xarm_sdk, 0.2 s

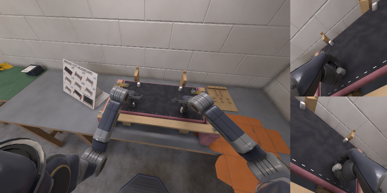R 533 -158 182, 0 0 -100, 100 -1 0, 13, tips 14 34 123, 23 62 126, 6 62 125, -10 43 56, -22 42 51. L 531 163 173, 0 0 -100, -100 -1 0, 11, tips 13 -33 124, 25 -61 126, 4 -57 124, -10 -43 56, -22 -42 51. Base. Camera 110 12 737, 66 10 -75, 16 -99 0
right.set_servo_cartesian([532.8, -158.0, 182.3, 179.8, 0.1, 89.7])
right.set_gripper_position(117)
right.move_thumb(14.1, 33.8, 123.1)
right.move_index(23.5, 62.3, 125.8)
right.move_middle(5.9, 61.6, 125.4)
right.move_ring(-10.1, 43.4, 55.8)
right.move_little(-21.9, 42.0, 51.0)
left.set_servo_cartesian([531.1, 163.3, 173.3, 179.9, 0.1, -89.3])
left.set_gripper_position(95)
left.move_thumb(13.1, -33.2, 123.7)
left.move_index(25.4, -61.2, 125.7)
left.move_middle(4.2, -56.8, 124.3)
left.move_ring(-10.0, -42.8, 56.1)
left.move_little(-21.6, -41.7, 51.1)
base.move(0.0, 0.0, 0.0)

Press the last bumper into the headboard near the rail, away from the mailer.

right.set_servo_cartesian([533.0, -158.2, 184.2, 179.7, 0.1, 89.7])
right.set_gripper_position(3)
right.move_thumb(19.0, 64.0, 110.2)
right.move_index(20.5, 43.9, 119.0)
right.move_middle(5.3, 43.9, 116.9)
right.move_ring(-10.2, 43.1, 55.7)
right.move_little(-21.5, 41.9, 51.2)
left.set_servo_cartesian([532.6, 162.3, 175.0, 180.0, 0.1, -89.3])
left.set_gripper_position(2)
left.move_thumb(19.3, -65.4, 109.5)
left.move_index(20.9, -42.9, 118.7)
left.move_middle(5.0, -44.7, 117.7)
left.move_ring(-10.1, -42.9, 55.8)
left.move_little(-21.2, -41.7, 51.2)
base.move(-0.1, 0.0, 0.0)
